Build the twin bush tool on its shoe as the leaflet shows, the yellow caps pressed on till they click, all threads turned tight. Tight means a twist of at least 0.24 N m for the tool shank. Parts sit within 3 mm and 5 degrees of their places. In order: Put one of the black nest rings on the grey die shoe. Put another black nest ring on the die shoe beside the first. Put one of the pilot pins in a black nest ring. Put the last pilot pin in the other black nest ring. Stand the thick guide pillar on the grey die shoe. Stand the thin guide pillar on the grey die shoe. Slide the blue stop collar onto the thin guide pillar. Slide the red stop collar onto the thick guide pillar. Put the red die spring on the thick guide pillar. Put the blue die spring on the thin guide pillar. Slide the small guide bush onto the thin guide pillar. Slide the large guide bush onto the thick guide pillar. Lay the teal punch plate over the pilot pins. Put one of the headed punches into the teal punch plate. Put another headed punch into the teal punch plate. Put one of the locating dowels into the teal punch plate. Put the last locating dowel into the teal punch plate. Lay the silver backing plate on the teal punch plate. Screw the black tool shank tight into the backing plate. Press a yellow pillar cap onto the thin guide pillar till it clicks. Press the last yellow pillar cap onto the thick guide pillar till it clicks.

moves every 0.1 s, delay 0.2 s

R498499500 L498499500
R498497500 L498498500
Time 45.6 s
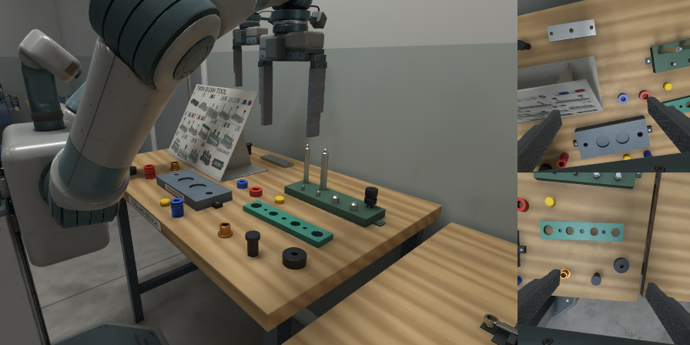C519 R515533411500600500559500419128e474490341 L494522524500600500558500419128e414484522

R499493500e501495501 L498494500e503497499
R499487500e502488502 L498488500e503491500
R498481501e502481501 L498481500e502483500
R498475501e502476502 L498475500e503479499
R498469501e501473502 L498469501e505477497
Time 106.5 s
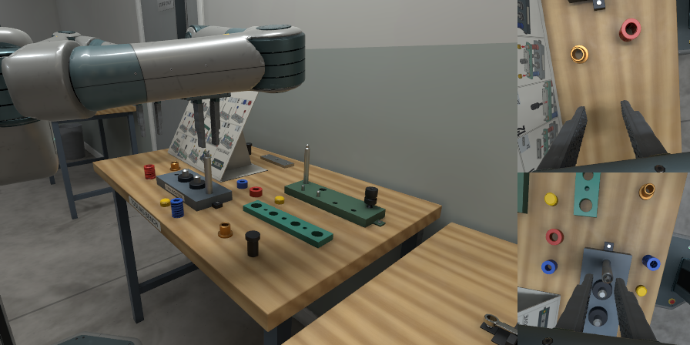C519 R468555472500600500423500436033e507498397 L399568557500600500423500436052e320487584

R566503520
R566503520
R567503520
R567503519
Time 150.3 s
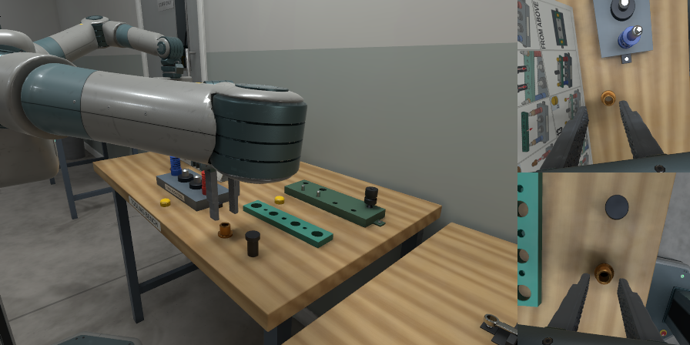C519 R480586424500600500423500437042e499519341 L426559545500600499423500437047e350476580

L493503541e485510505
L495502524e494505502
hold
hold
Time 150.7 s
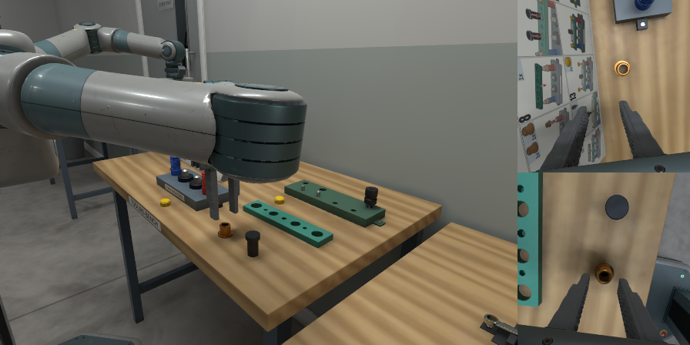C519 R480586424500600500423500437042e499519341 L424560565500600499423500437047e341481583

hold
hold
hold
L500499499
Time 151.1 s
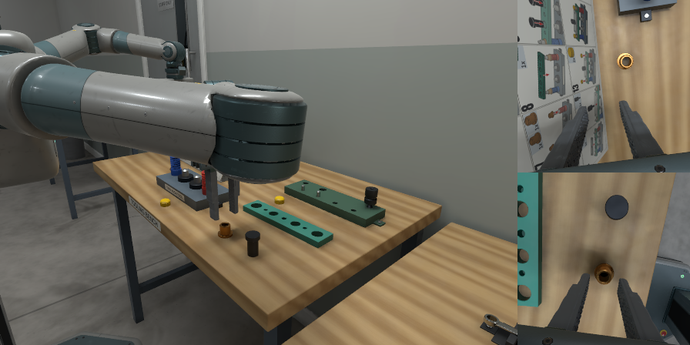C519 R480586424500600500423500437042e499519341 L423561568500600500423500437047e340481583

R500500499
hold
L499499499
hold
hold
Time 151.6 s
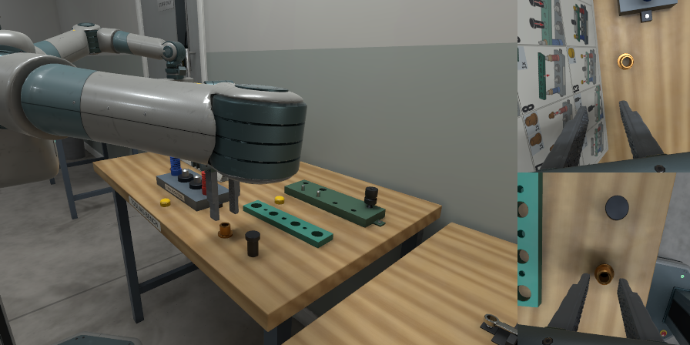C519 R481586424500600500423500437042e499519341 L423561567500600500423500437047e340481583

R499504499
R499510499
R499519499
R499523499e500507500
R499523499e500507502
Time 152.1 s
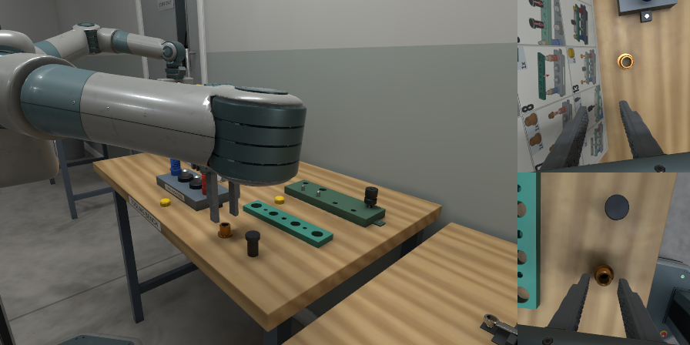C519 R480588424500600500423500437042e499519341 L423561567500600500423500437047e340481583

R499517500e500506502
R499510500
hold
hold
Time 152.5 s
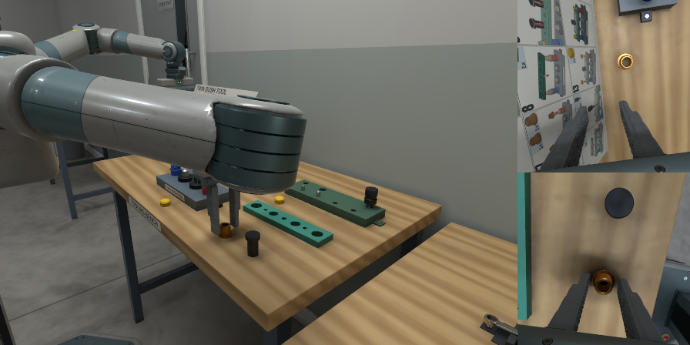C519 R480596423500600500423500437042e499522341 L423561567500600500423500437047e340481583

R500499499500500500460
R500499500500500500460
R500499500500500500460
R499499500
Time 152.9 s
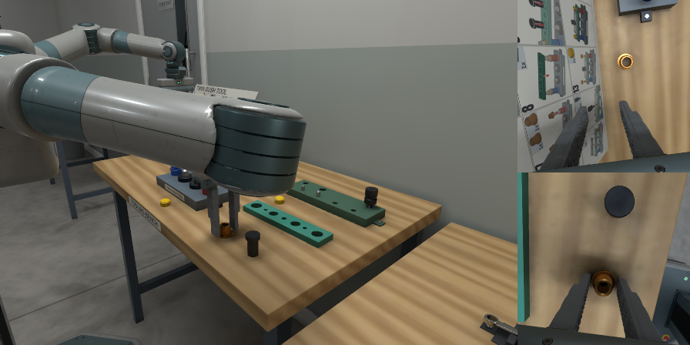C519 R480596423500600500423500437026e499523341 L423561567500600500423500437047e340481583

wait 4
R498489502
R495477506
R489464519
R481456531
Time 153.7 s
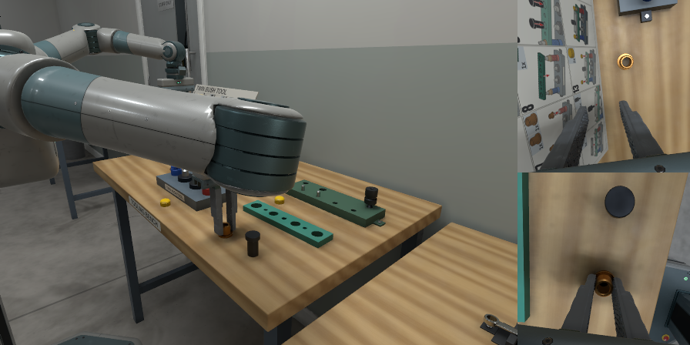C519 R480596423500600500423500437025e499522341 L423561567500600500423500437047e340481583

R476453541
R473452545e519479563
R473453545e515475566 Le501500500
R472453545e511472566 Le501500500
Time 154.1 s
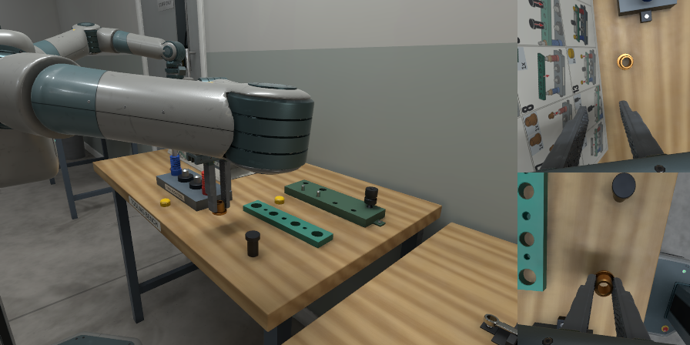C519 R476583432500600500423500437025e504518352 L423561567500600500423500437047e340481583

R472454545e507472567
R472454546e503470566
R471458548e499470566
R470464550
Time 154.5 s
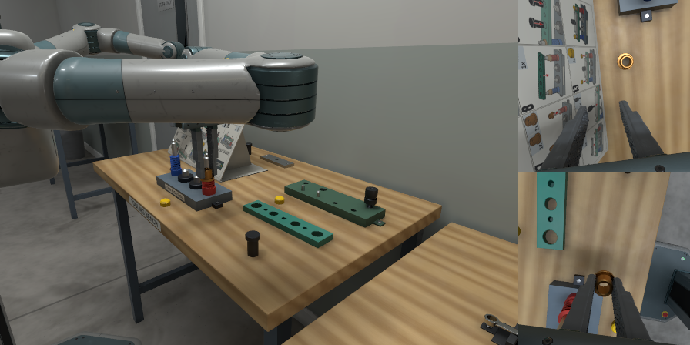C519 R467567448500600500423500437025e508509375 L423561567500600500423500437047e340481583

R468476554
R466486557
R465495559
R465498560
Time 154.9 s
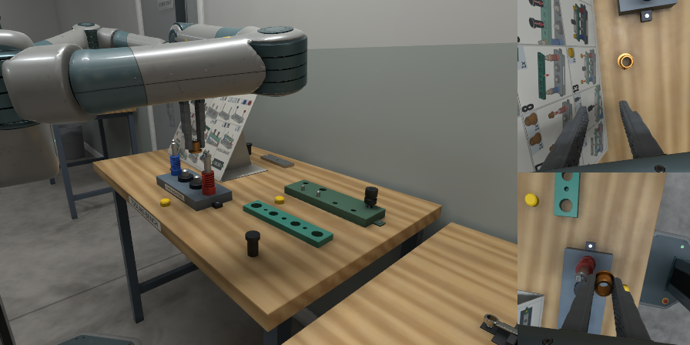C519 R457555465500600500423500437025e507499398 L423561567500600500423500437047e340481583

R465499560
R465499560
R465500559e470496560
R466502557
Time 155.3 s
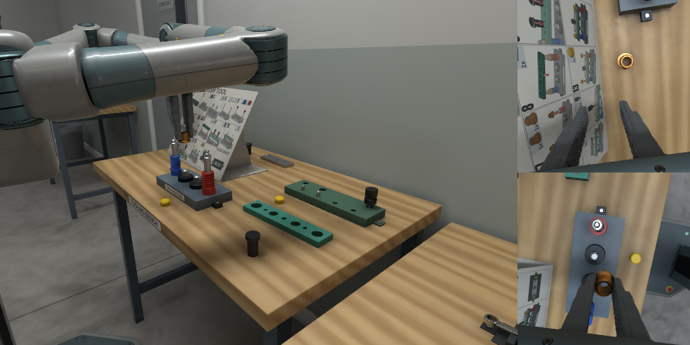C519 R445554485500600499423499437025e500498423 L423561568500600500423500437047e340481583

R472505548
R479507536
R488505521
hold
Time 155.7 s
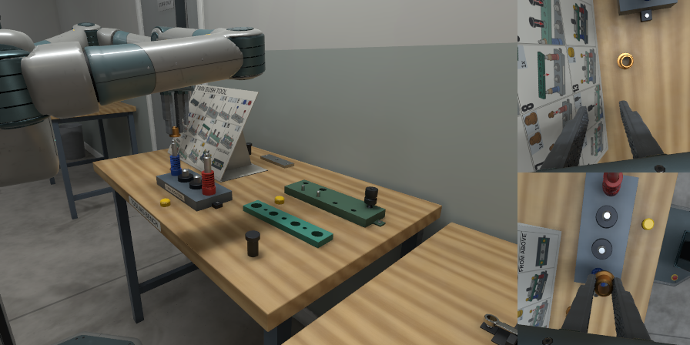C519 R434555505500600499423500437025e489496442 L423561568500600500423500437047e340480583

R499500501
hold
hold
hold
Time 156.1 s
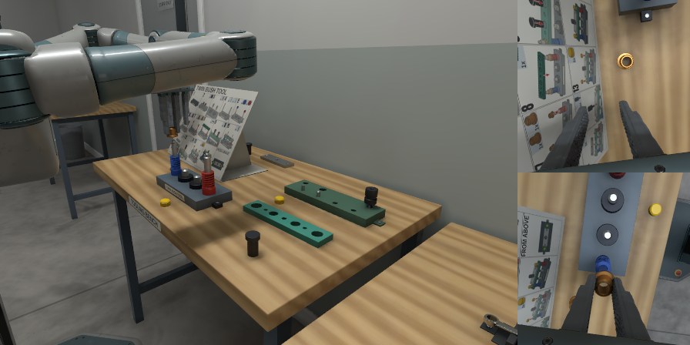C519 R431556511500600500423500437025e486497447 L423561567500600500423500437047e340480583

hold
hold
R500498497
hold
hold
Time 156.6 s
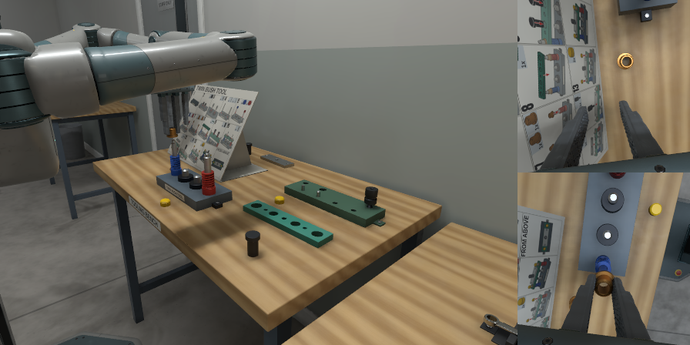C519 R431556511500600500423500437025e486497447 L423561568500600500423500437047e340480583

hold
hold
R500502499
R501504500
R501507500
